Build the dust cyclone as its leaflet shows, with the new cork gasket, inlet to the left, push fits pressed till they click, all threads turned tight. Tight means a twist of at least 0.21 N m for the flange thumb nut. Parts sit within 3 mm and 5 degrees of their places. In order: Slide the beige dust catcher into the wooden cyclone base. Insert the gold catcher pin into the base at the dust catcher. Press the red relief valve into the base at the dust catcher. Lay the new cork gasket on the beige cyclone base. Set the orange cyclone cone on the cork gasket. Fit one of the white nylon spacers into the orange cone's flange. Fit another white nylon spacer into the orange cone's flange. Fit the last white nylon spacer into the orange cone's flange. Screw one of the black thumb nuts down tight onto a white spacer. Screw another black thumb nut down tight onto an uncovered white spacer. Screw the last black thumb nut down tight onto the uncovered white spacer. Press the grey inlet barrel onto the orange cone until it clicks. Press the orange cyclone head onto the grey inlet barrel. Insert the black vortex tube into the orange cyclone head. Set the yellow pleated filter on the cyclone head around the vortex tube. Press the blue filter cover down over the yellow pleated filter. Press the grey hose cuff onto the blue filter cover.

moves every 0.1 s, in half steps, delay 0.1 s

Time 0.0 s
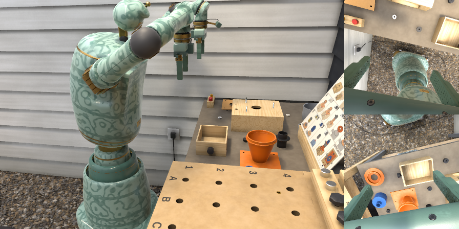C523 R502583545499600500522500598110e472539480 L526580620501600500479500402110e498534687

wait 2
L499504499
L500510497
L503516494501500501500
R497498500 L504522493501502501500e519518496
L506528492e524528496
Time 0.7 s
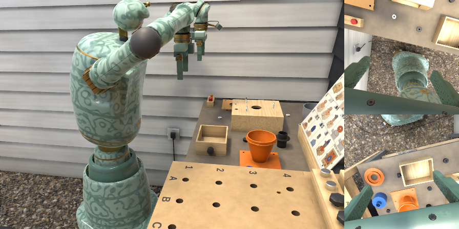C523 R502583545499600500522500598110e472539480 L527583619500600500479500402110e500535687

L505536490501502501500e526530495
L505542487500502503500e526532495
L505548485500502503500e530538491
L502554484500502503500e531546492
L499560482498502504500e531550492
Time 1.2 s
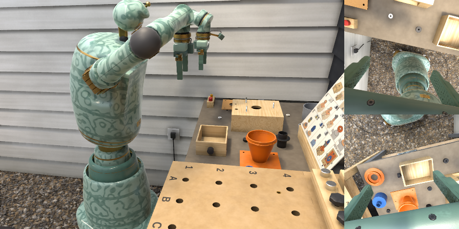C523 R501583545499600500522500598110e472539480 L528596616498600501477501403110e508546684

L499564479496502504500e531558492
Re499500499 L495568477496502504500e530568494
L491574476496500504500e528576495
L488576476493498504500e523580495
L484574474490498504500e517584495
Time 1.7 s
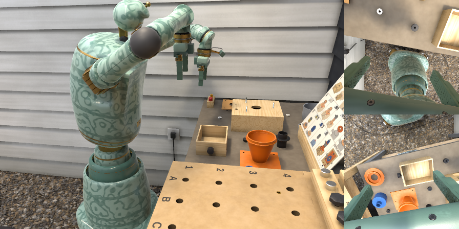C523 R502583545499600500522500598110e472538480 L527615609493600497476496403110e516564682

L478576474489496505500e511590498
L475578474489494505500e504594499
L473578474487492507500e497596500
L468574475487490507500e489598502
L465574478486488508500e479600504
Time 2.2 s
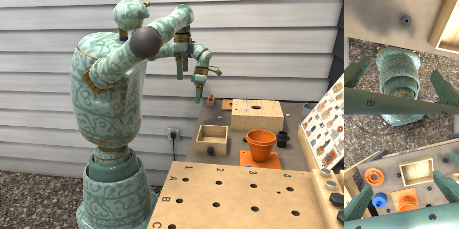C523 R501583545499600500522500598110e472538480 L521634603488598487482485403110e518584681

L464570479486484508500e470598506
L461568482486482508500e462596509
L459566483487480507500e452592510
L459562489488478508500e444586511
L458560493488476508500e436582514
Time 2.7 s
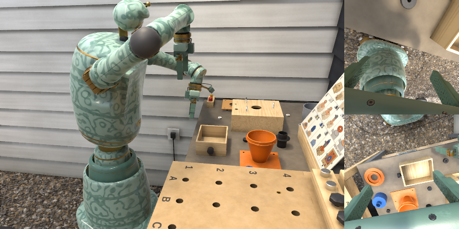C523 R502583545499600500522500598110e472538480 L511653598484595474499473404110e509609683

L459558497491472508500e430576516
L460554502493472507500e426568515
L460550507494472508500e420560517
L461548512496472507500e419550519
L461546517498470507500e417542517
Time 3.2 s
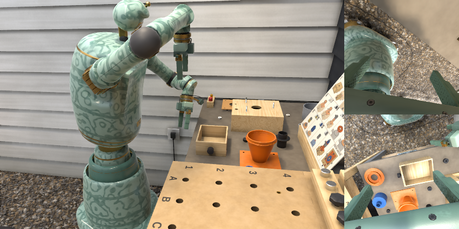C523 R501583545499600500522500598110e472538480 L499669599485591462528467410110e486631688

L463542521501470507500e417534517
L465540524503472506500e420526517
L465538527504474504500e423518517
L466534532504476504500e426512518
L469530532506476503500e432506515
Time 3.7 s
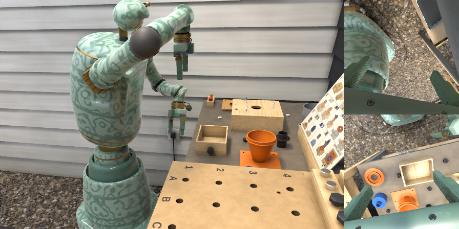C523 R501583545499600500522500598110e472539480 L490680606490591460552471420110e465637693

L469526532507478504500e437502512
L472524532507480504500e442500511
L475520532508482503500e446498510
L478518529507486502500e453494508
L479514525507488502500e462492509
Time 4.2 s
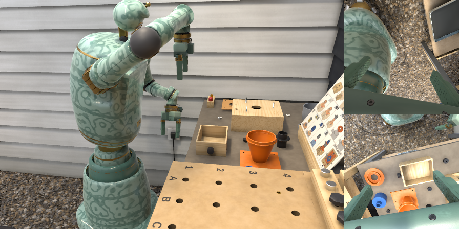C523 R501583545499600500522500598110e472539480 L484686614493593464566477428110e452637696

L481512523507490502500e469494508
L485508519506492500500e474496505
L488506514503494500500
L493504507503496500500
L496502504
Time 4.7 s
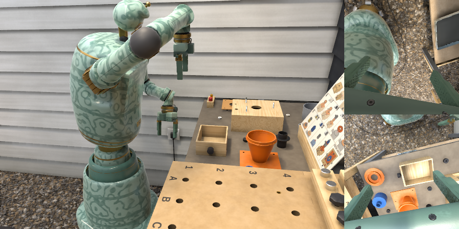C523 R501583545499600500522500598110e472539480 L480688619495594467571480433110e444635698

L499500501
hold
hold
L499500499
L497502494496496501500e485504492
L495504486491488503500e462510480
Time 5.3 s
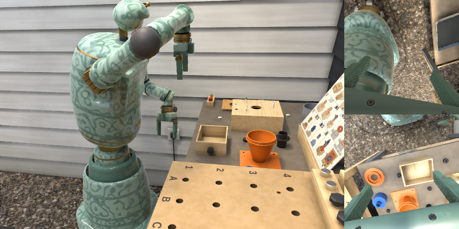C523 R501583545499600500522500598110e472538480 L479689619495595468572481433110e443635698

L492508477487480504500e437516468
L489514477484472504500e415514456
L486522488484464504500e393508444
L479532506489456505500e375494434
L468542530496448507500e365476424
